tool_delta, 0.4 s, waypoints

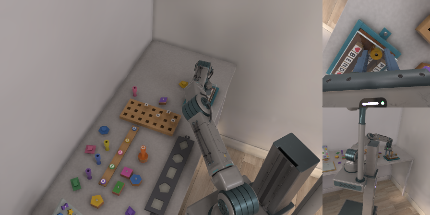R 256 1349 1233, 1 100 0, -93 0 -36, 36. Base. Camera 1413, 4 75 66, 100 -5 0

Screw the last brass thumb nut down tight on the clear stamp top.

R500500499500500430500
